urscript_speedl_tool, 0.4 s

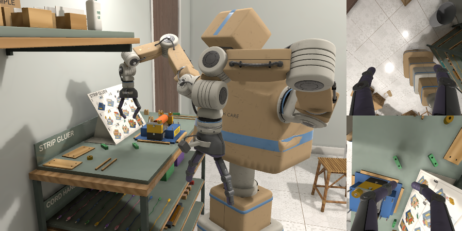R -227 377 1516, 0 100 0, -100 0 5, 31, tips 0 -24 146, 0 24 146. L 84 359 697, 0 100 0, -60 0 80, 126, tips 0 75 146, 0 -74 147. Base. Camera 1354, 0 24 97, 100 1 0

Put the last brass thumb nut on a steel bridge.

speedl(in_tool([0.072, 0.062, 0.023, -0.01, 0.01, -1.32]), a=5) # right
rq_move(187) # right
set_thumb([0.000, 0.000, 0.000]) # right
set_index([0.000, 0.004, 0.000]) # right
speedl(in_tool([0.000, 0.000, 0.000, 0.00, 0.00, 0.00]), a=5) # left
rq_move(0) # left
set_thumb([0.000, 0.000, 0.000]) # left
set_index([0.000, 0.000, 0.000]) # left
set_base([0.000, 0.000, 0.000])
